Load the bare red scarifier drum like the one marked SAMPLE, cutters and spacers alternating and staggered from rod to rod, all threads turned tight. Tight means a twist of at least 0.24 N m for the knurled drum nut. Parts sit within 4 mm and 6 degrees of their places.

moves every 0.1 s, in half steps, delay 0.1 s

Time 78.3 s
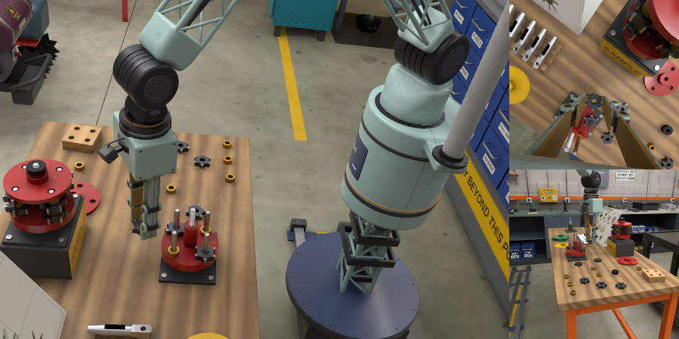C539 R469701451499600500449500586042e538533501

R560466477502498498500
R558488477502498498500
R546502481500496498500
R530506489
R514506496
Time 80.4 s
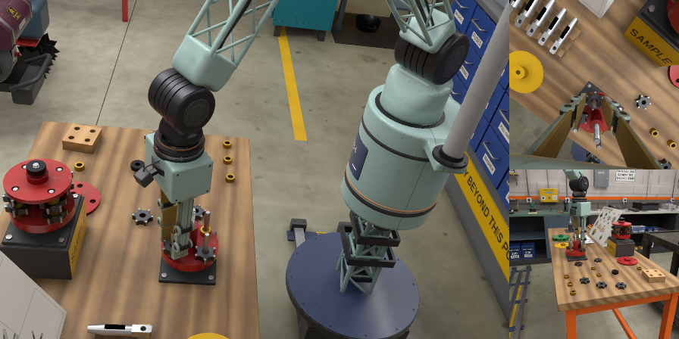C539 R485708445500600500447500585042e543534494

hold
hold
R500498500
hold
hold
hold
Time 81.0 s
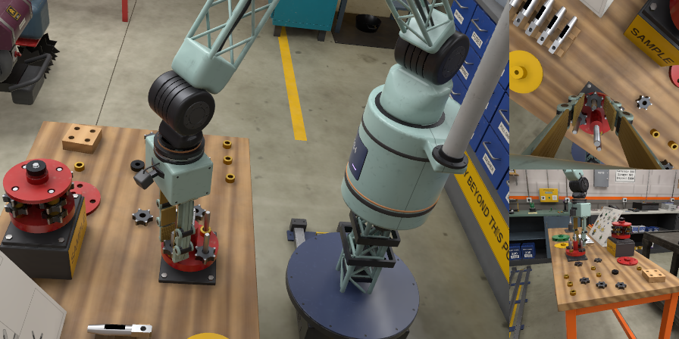C539 R485709445500600500447500585051e543534494

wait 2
R500476500
R500450502
R502422510
R500412520
R503412542
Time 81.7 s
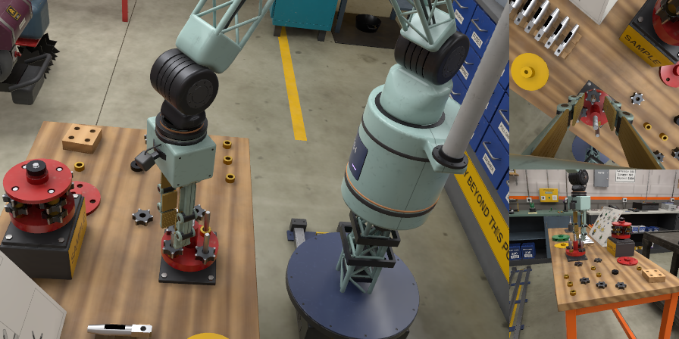C539 R485697446499600500447500585051e547529498

R507424564
R510450586
R510472598
R510494604
R510506606504500498503
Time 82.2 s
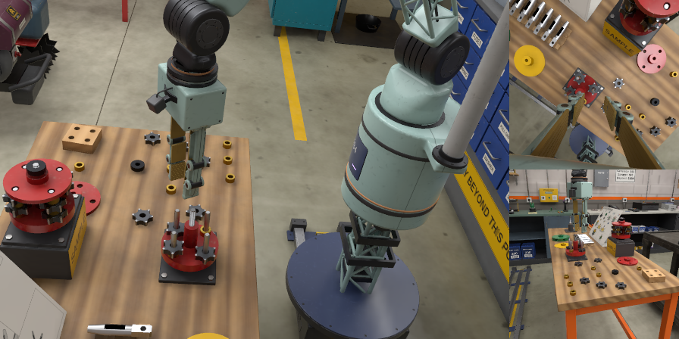C539 R487682467499600499447501585051e555515514

R510518606
R510528604
R510534604
R510538602504500500505
R510542598
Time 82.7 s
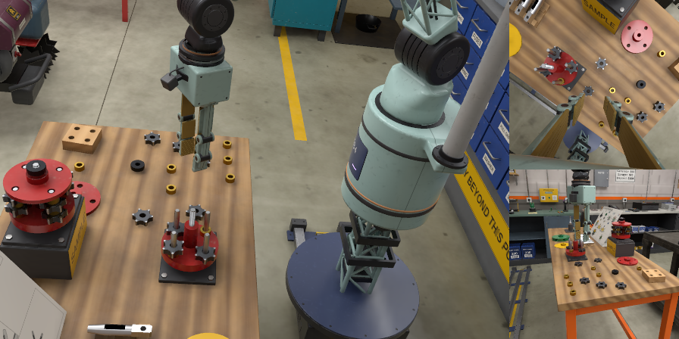C539 R490689495500600499447501585051e554510528

R512546596
R510550596
R510554594
R510558590
R510560586
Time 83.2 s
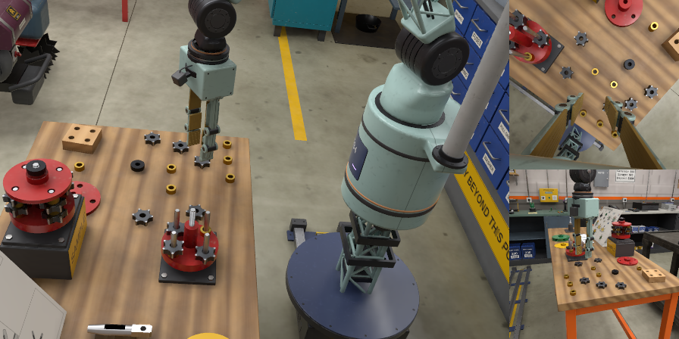C539 R492702520500600499447501585056e546512539

R508562576
R507558560502502500500
R505546538
R502532520504500500500
R502516508
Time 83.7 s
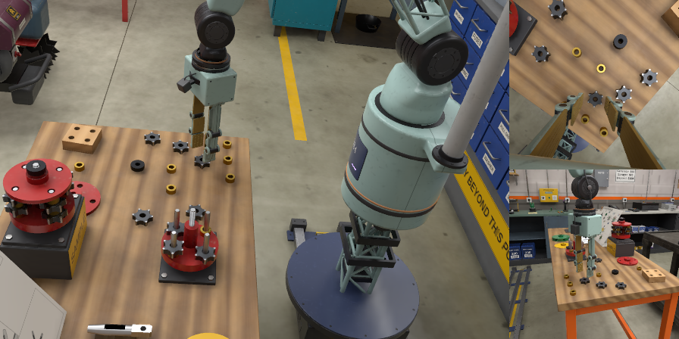C539 R494716536500600498447501585056e533520546

R500506502
hold
hold
R500516500
R502530500
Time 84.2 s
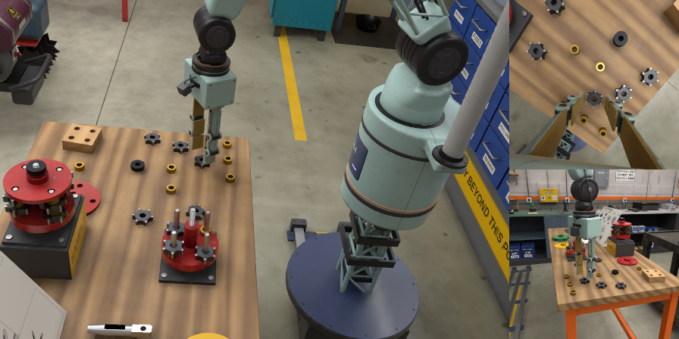C539 R494718537500600500447500585056e531521546

R500534500
R502526502
R500514500
hold
hold
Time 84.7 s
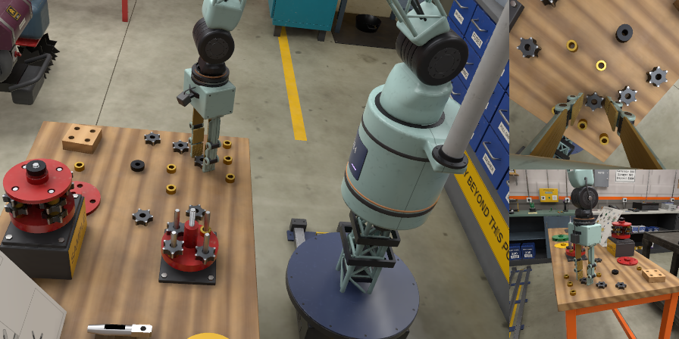C539 R494724537500600500447500585056e526526544

R500498502500500500460
R500500500500500500460
R500500500500500500460
R500500500500500500460
R500500500500500500490
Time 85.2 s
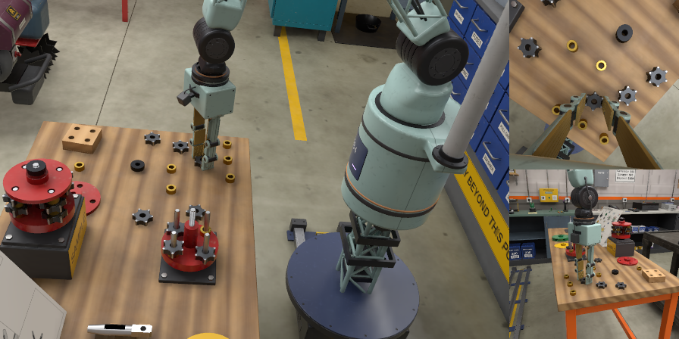C539 R494724537500600500447500585042e526526544

R500500500500500500490
R500500500500500500490
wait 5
R502482490
R501462476
R505444452
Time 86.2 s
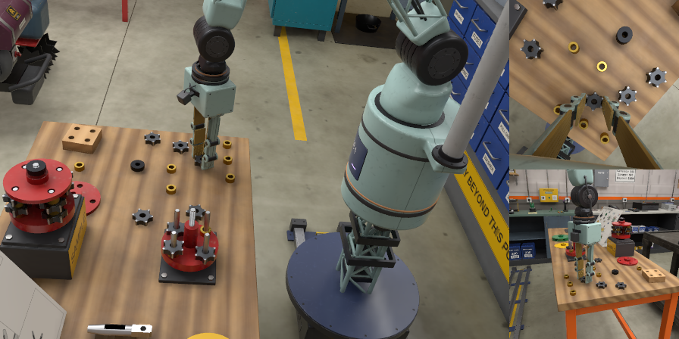C539 R495722535500600500447500585042e527525544

R504442428
R508444412
R508450408
R508454406
R508456404
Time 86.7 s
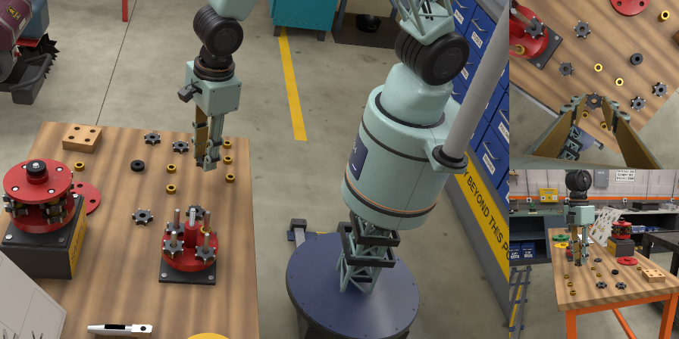C539 R496707515500600502447498585042e542516534

R508460402
R508462402
R508466402
R508468400
R508472398
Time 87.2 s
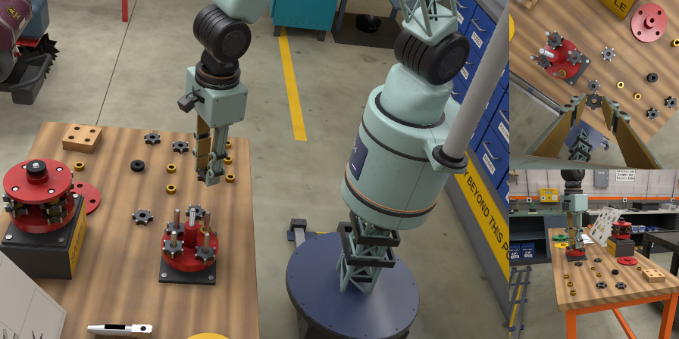C539 R499696488500600502447498585042e553513522

R510474400
R508482410
R506492422
R505504444
R503512466
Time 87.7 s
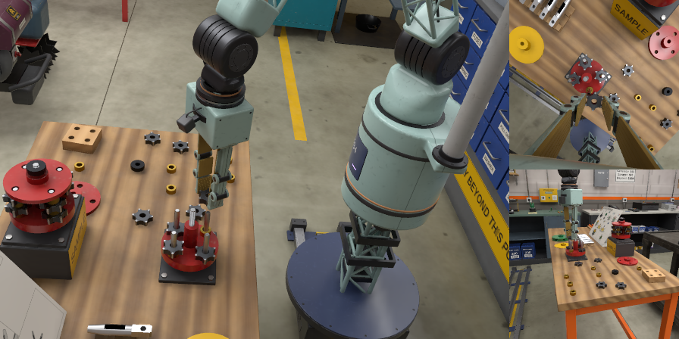C539 R501691464500600502447498585042e558514510

hold
R500504498
hold
hold
R498516500
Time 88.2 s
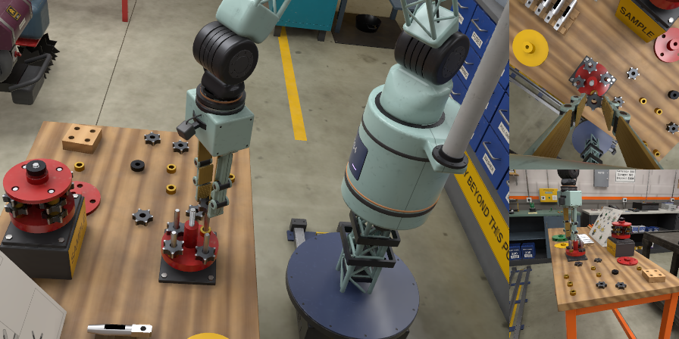C539 R501693462500600500447500585042e557516508

R498532500
R498542498
R500540500
R500542500
R500542500
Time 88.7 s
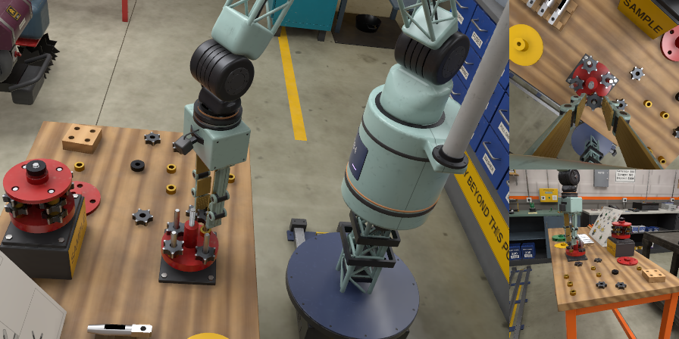C539 R501702462501600500447500585042e553520505

R500534500
R500526500
R500512500
hold
hold
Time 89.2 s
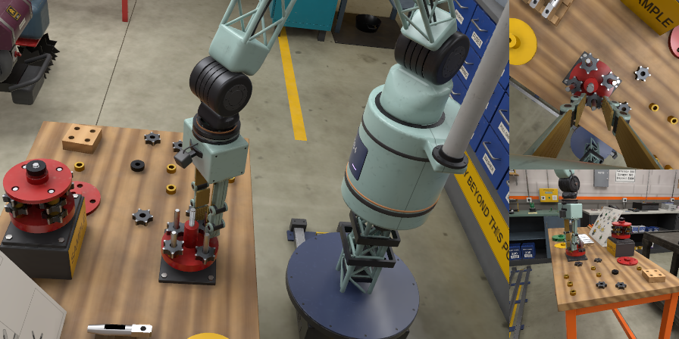C539 R501709462500600500447500585042e549525501

R500502500500500500510
R500502500500500500509
hold
hold
hold
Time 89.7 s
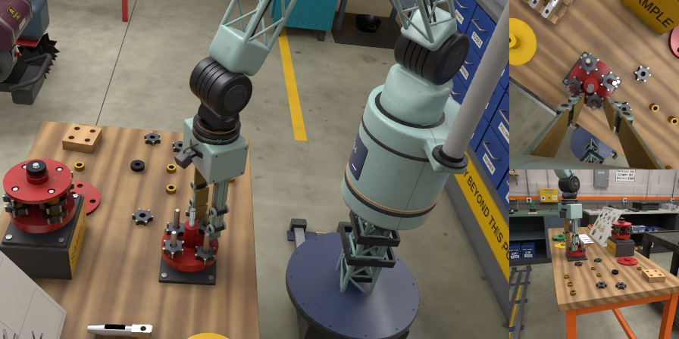C539 R501709462500600500447500585051e549525501

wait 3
R500478500
R502452502500502500495
R502432514500510500500
R503432528500518500491
R503442552500526500500
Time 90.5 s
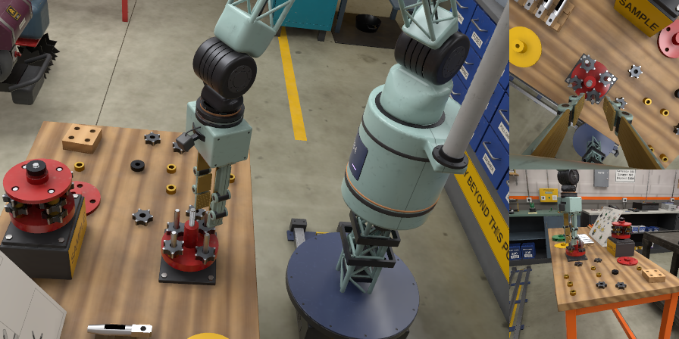C539 R501699463500600500451500587043e554519506

R508456574500532498497
R508474592502534498500
R510488604502534498500
R510500608502534498500
R510508608504534498500
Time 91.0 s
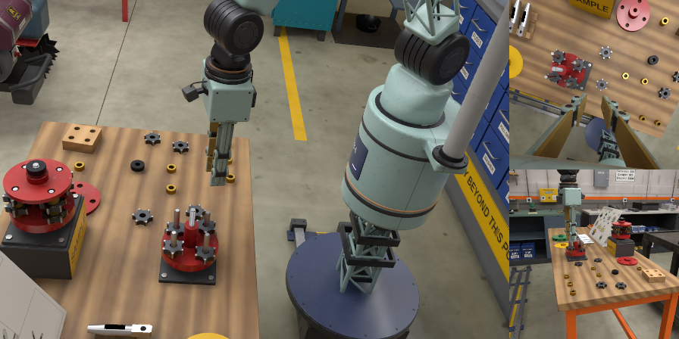C539 R503690486499600498479501598039e560509522

R510516606504532498500
R512520606504532500500
R510524606504532500500
R510526604504532500500
R510532604504530498500
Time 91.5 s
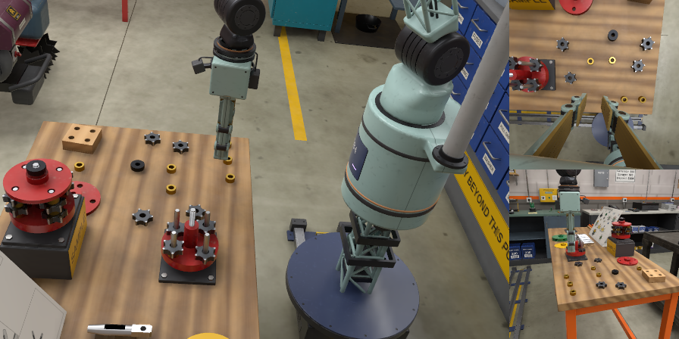C539 R506695514500600498510502599039e557506536

R510534602504530498500
R510538600506532500500
R510542600506532500500
R510546598504532500500
R508548594504532500500
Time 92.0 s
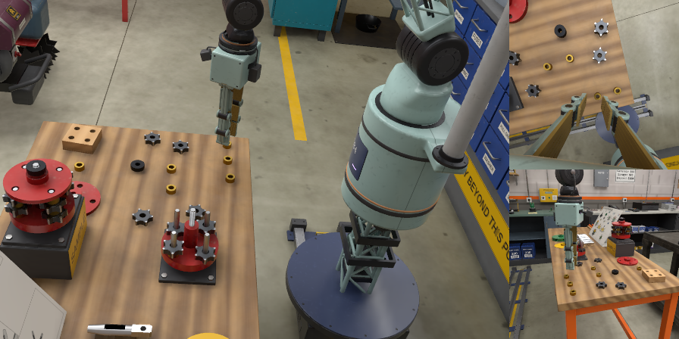C539 R508705542500600498539502592039e548508550

R510550580506532500500
R505548562506528500500
R505538538504520500500
R502526518504512500500
R502512504504506500500
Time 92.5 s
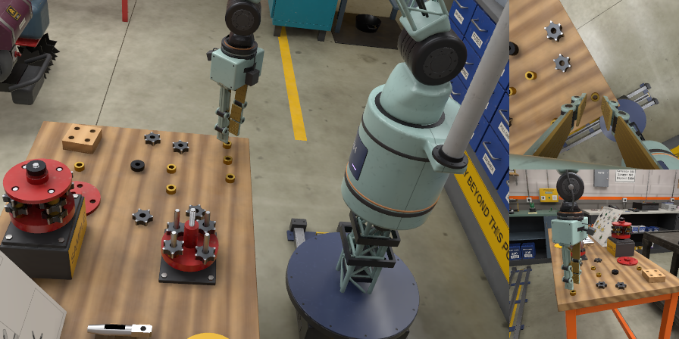C539 R510716558500600499560501580039e535516561

R500504500
hold
hold
hold
hold
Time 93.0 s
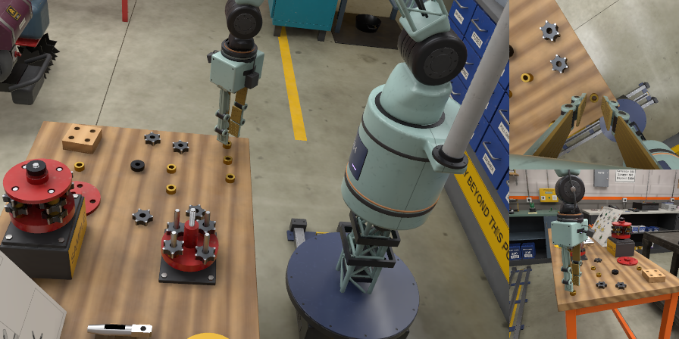C539 R510718558500600500561500579039e534517561

R498516500
R498530500
R498534500
R502526502
R500514500
